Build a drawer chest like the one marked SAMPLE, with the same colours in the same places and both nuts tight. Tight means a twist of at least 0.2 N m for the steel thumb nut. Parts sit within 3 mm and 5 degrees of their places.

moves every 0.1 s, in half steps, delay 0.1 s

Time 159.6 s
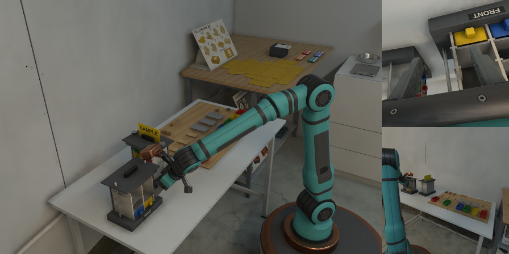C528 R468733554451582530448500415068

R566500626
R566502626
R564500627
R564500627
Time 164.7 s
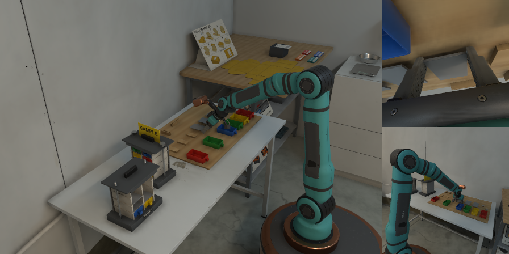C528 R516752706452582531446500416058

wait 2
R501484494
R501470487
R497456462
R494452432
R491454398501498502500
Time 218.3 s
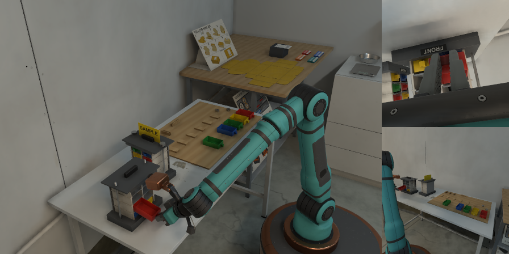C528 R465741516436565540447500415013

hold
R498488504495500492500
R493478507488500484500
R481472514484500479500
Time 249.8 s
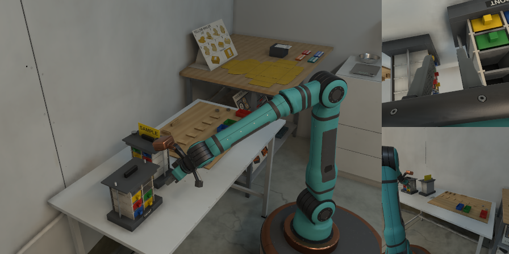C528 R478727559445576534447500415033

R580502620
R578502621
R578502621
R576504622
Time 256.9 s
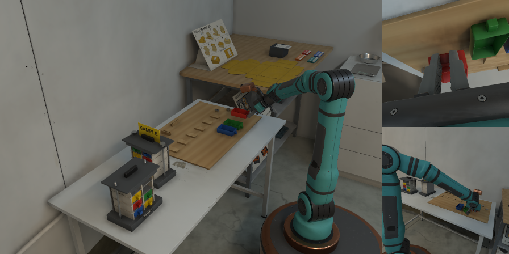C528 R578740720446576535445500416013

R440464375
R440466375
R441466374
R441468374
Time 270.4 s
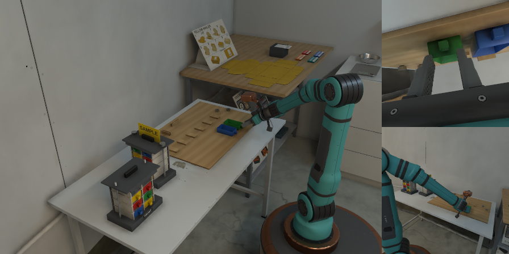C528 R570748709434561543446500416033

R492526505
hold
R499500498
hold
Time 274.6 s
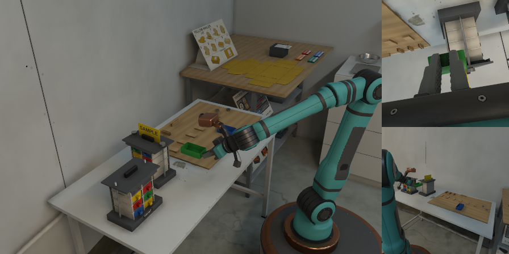C528 R509712572433561543447500415013

R442514371
R442514371
R441514374
R442514374
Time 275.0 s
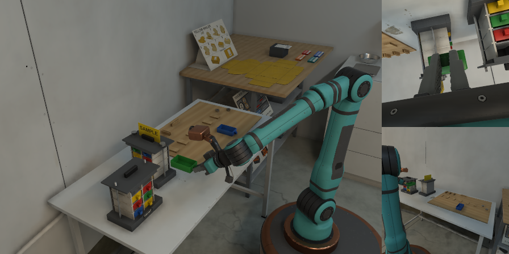C528 R499714550433561542447500415013

R440512375
R437510374
R436510377
R433510379
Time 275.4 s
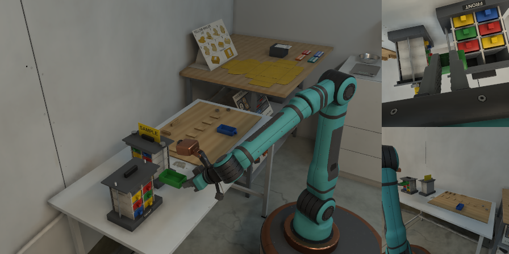C528 R488716528433561543447501415013

R434510388
R438506409
R446504437
R455500474
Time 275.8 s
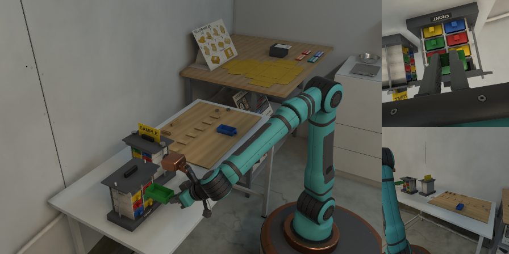C528 R477718511433561543447501415013

R464498499
R479496508
hold
hold
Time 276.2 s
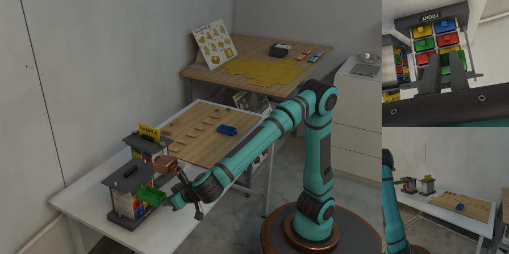C528 R472718511433561542447500415013

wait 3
R502496503
R503496505
hold
hold
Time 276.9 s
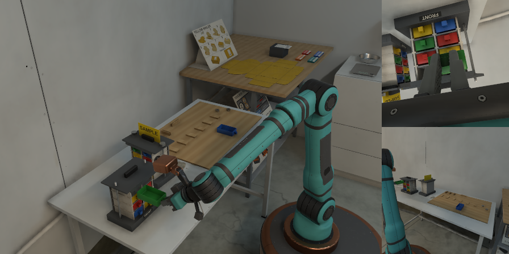C528 R472718511433561542447500415013

hold
R491496508
R478496514
R466496521
R466496524498500501500
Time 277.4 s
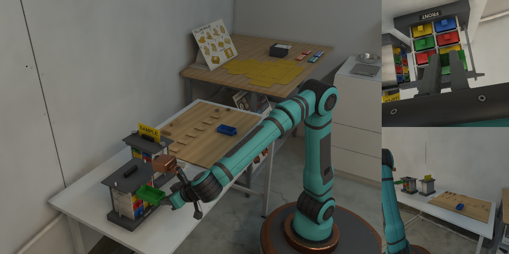C528 R470718513433561542447500415013

R476494518
hold
R498496504
hold
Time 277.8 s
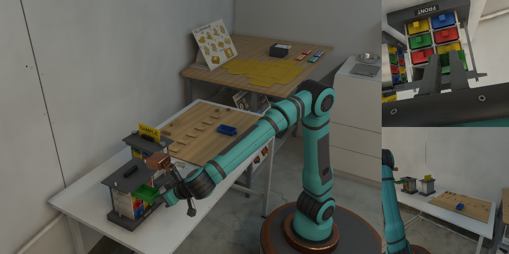C528 R466718515433561542447500415013

hold
hold
R484498512
R464498525
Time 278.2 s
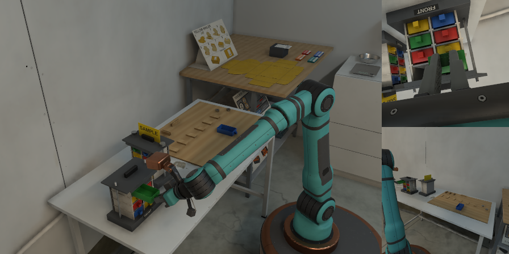C528 R465718515433561542447500415013

R445500537
R437500542
R435496543500500500500
R437496542
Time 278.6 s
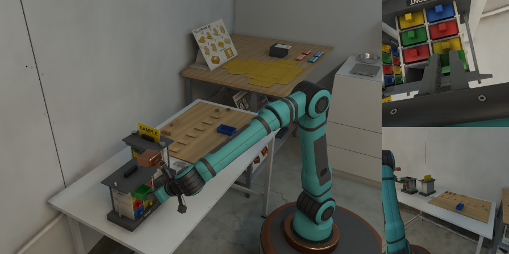C528 R455719522433562542447500415013

R449496535
R462496526
R475496520
R482496513
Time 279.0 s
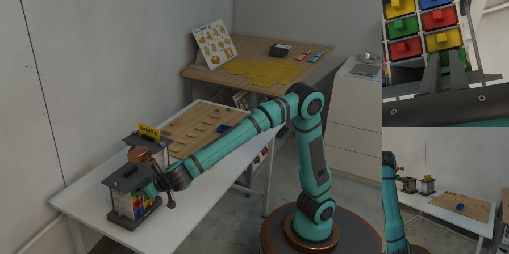C528 R447719527433562542447500415013

R491496508
R498498504500500500517
hold
hold
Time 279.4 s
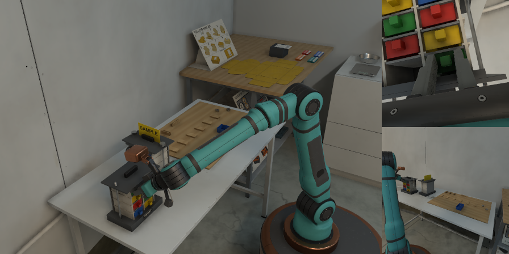C528 R445719528433562542447500415030

hold
hold
R501496502
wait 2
R516494495
R531490490
R557486500
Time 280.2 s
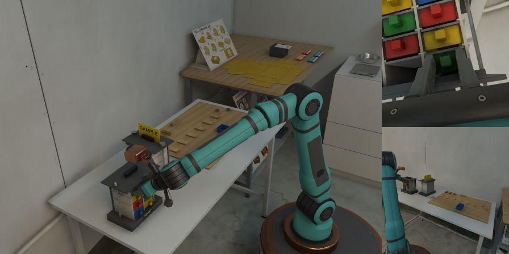C528 R446719527434562542447500415030

R573482518
R587480552
R592480582500500500503
R591482603
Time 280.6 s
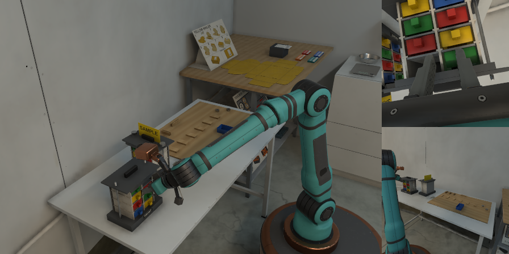C528 R458716532433562542447500415030

R586484614
R580486617
R577486619
R576486622
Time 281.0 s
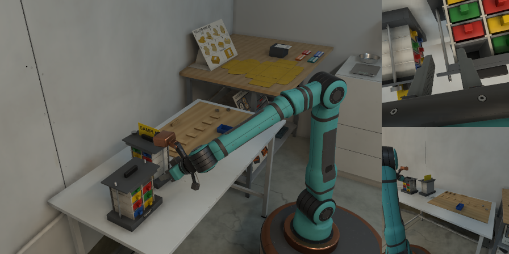C528 R473714551433562542447500415033

R574486623
R573486624
R570488624
R570486624
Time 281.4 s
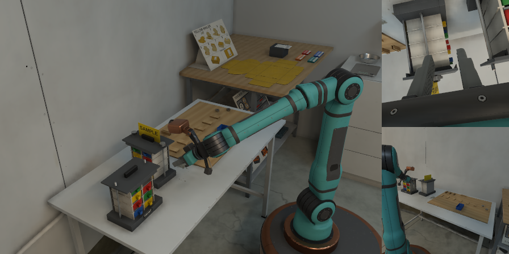C528 R485712572433562541447500415033

R570486624
R570486624
R570488624
R570488624
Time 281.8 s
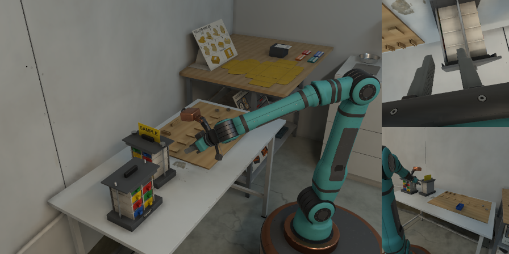C528 R497710593433562541447500415033

R572488623
R572486623
R573488622
R575490621
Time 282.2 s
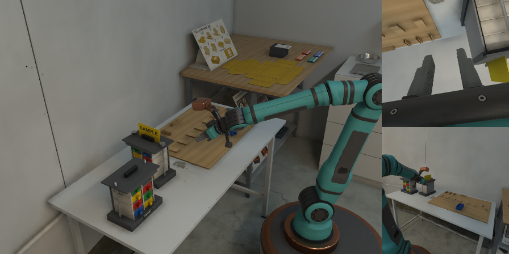C528 R508708614433562541447500415033

R578492618
R581496619
R581500619
R582510616
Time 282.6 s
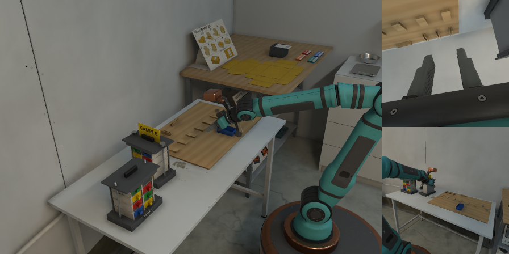C528 R522708635433562541447499415033

R584518613
R583532611
R582542609
R579554609
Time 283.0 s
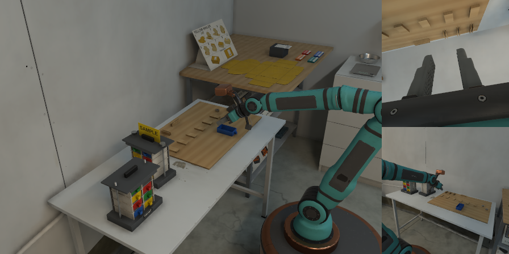C528 R535711654433562541447499415033

R575562606
R572570604
R570574600
R567580600
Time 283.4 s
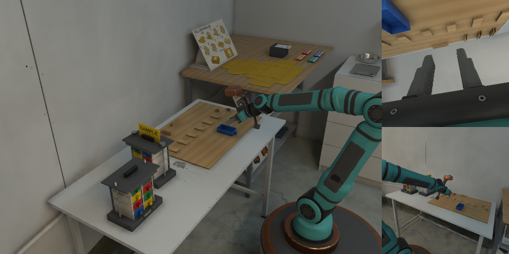C528 R548722672433562541447499415033

R565582596500502500500
R554584587
R543578572
R524568549502502499500
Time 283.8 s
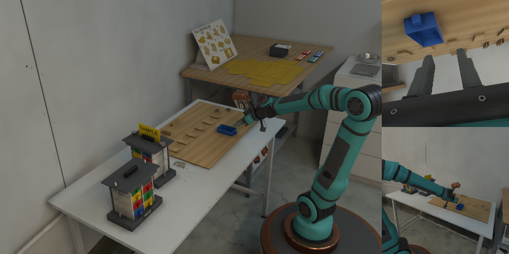C528 R558736688433561542447499415033

R510554527
R501532509
R499514503
hold
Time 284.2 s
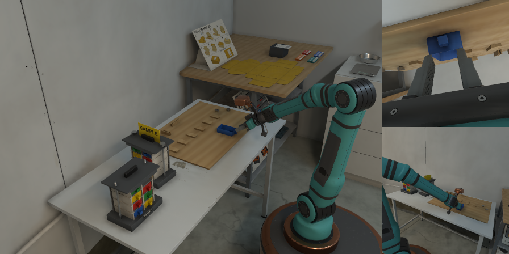C528 R560745693433561542446500416033

hold
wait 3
R500498496
hold
hold
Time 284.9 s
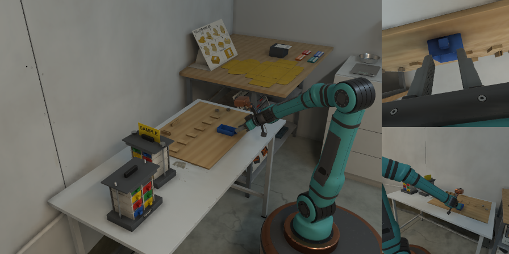C528 R560745692434562543446500416033

hold
hold
R498512501
R495526503
R492538505
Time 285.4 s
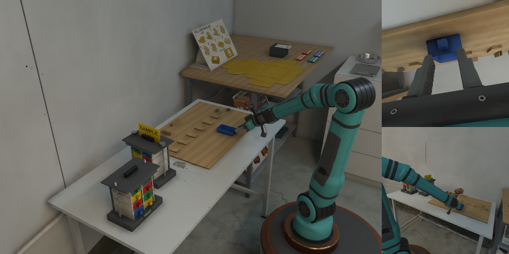C528 R560746692434561543446500416033

R492538505
R495526503
hold
hold
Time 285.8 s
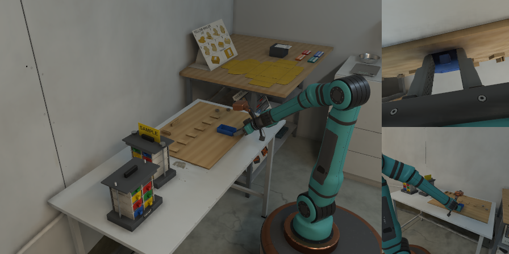C528 R558752693434562542446500416033

hold
R502496499500500500467
hold
hold
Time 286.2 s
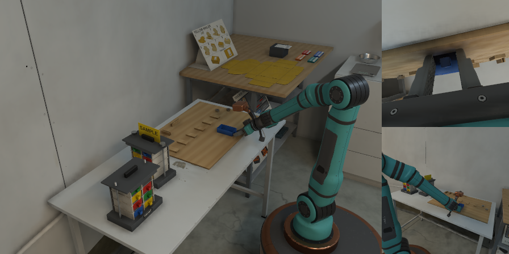C528 R558753694434562542446500416013

hold
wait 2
R501484497
R498468489
R489450469
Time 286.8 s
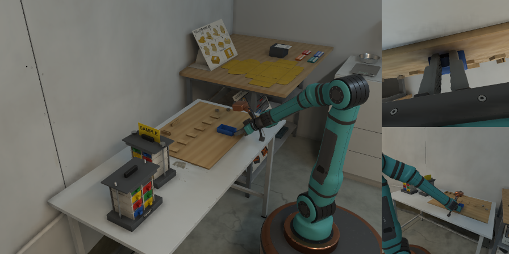C528 R558752693434562542446500416013

R479438442
R469428418
R462424401
R458424391
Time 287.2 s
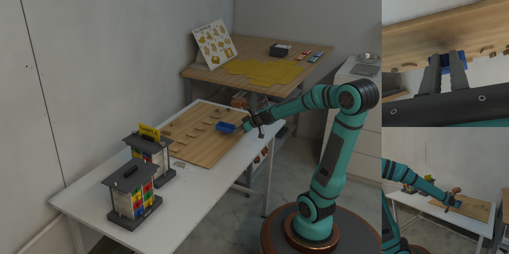C528 R554741684434562543446500416013

R459424388499498503500
R458426391
R459430393
R458434394
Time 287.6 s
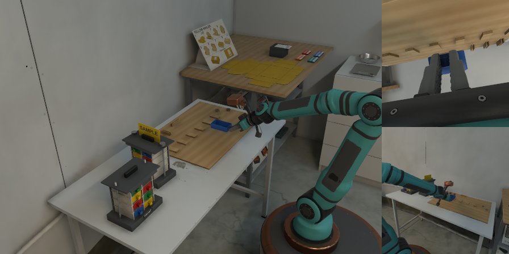C528 R547729665434561543446500416013

R459436395
R457436395
R454438391
R452444388
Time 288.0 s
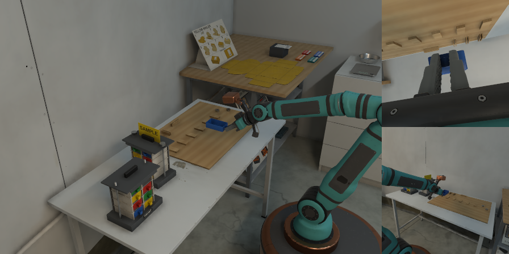C528 R539718647433561543446500416013

R451452386
R449466388
R448484386
R447498384
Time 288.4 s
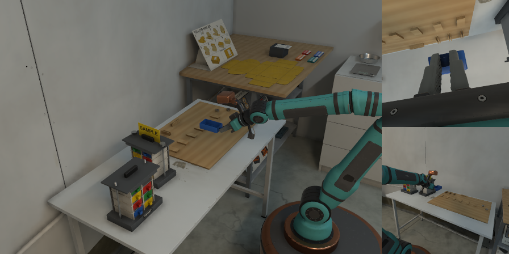C528 R531711628433561543446500416013

R448508379
R449512376
R450514373
R450516373
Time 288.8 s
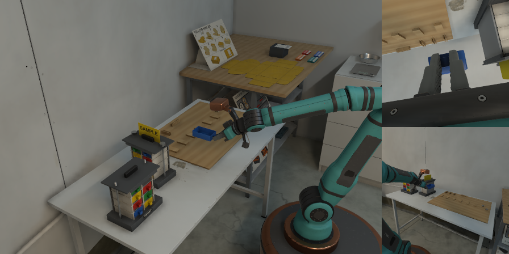C528 R522711608433561543446500416013

R449516371499498498500
R449514369
R449512369
R450512368
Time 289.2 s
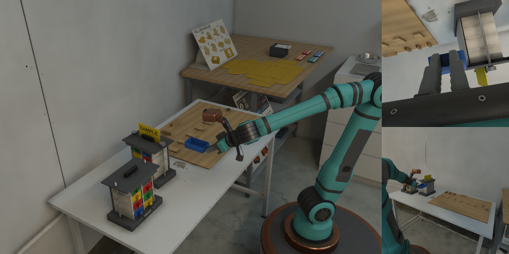C528 R513714586433561542447500415013

R450510368
R450510368
R448510369
R447510370
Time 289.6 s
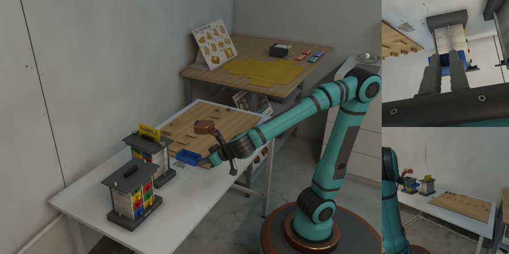C528 R505715563433561542447500415013

R447510370
R445508371
R443506373
R441506381
